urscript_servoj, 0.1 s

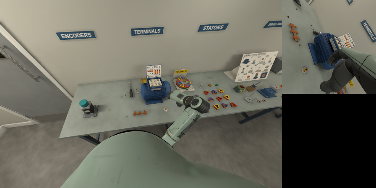R joints 59 17 118 44 -103 -70, 460 -353 154, 28 -27 -92, 88 46 13, 71, tips 20 12 149, 30 102 150, 8 103 149, -14 48 79. Torso joints 610. Base. Camera 104 -14 783, 60 -12 -79, -19 -98 0
servoj([1.0369, 0.2930, 2.0511, 0.7705, -1.8027, -1.2292])
rq_move(97)
set_thumb([0.020, 0.012, 0.149])
set_index([0.030, 0.102, 0.150])
set_middle([0.008, 0.103, 0.149])
set_ring([-0.014, 0.048, 0.079])
set_torso([0.610])
set_base([0.000, 0.000, 0.0000])

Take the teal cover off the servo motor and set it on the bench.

servoj([0.9709, 0.2602, 2.1276, 0.8133, -1.8545, -1.2496])
rq_move(82)
set_thumb([0.020, 0.007, 0.149])
set_index([0.031, 0.105, 0.150])
set_middle([0.008, 0.105, 0.150])
set_ring([-0.013, 0.048, 0.080])
